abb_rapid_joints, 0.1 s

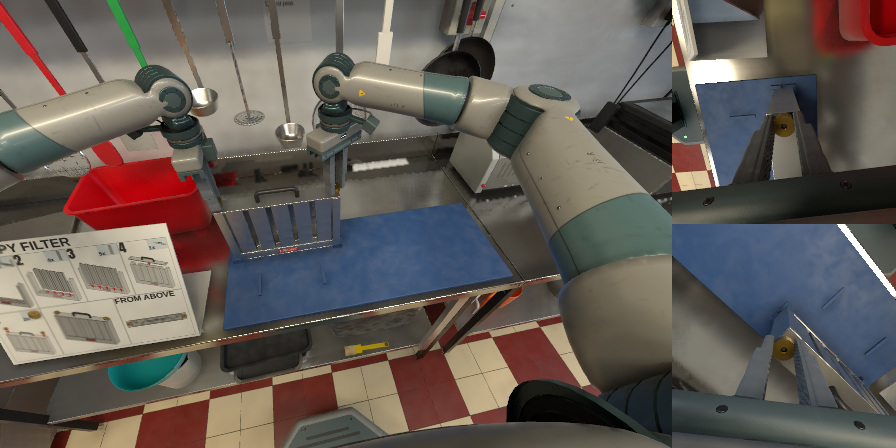R joints 88 27 -84 91 -92 94 -152, 649 -119 242, 0 0 -100, -59 81 0, 27. L joints 89 34 -87 93 89 -93 152, 652 179 242, 0 1 -100, 100 6 0, 25. Torso joints 861. Base. Head -12 49. Camera 134 -15 698, 64 -13 -75, -20 -98 0
T_ROB_R: MoveAbsJ [87.7,27.2,-84.4,91.1,-92.0,94.4,-152.2], vmax, fine, tool0;
T_ROB_R: g_MoveTo 26.7;
T_ROB_L: MoveAbsJ [89.1,33.5,-86.6,92.8,88.7,-93.1,152.5], vmax, fine, tool0;
T_ROB_L: g_MoveTo 25.0;
Set_torso [860.9];
Set_base [0.0,0.0,0.0];
Set_head [-11.5,48.8];

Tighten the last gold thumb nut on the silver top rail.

T_ROB_R: MoveAbsJ [87.6,27.1,-84.2,91.4,-92.6,94.5,-132.4], vmax, fine, tool0;
T_ROB_R: g_MoveTo 0.0;
T_ROB_L: MoveAbsJ [88.9,33.6,-86.3,92.8,88.6,-93.1,132.9], vmax, fine, tool0;
T_ROB_L: g_MoveTo 0.0;
Set_base [0.1,0.0,0.0];
Set_head [-11.4,48.7];
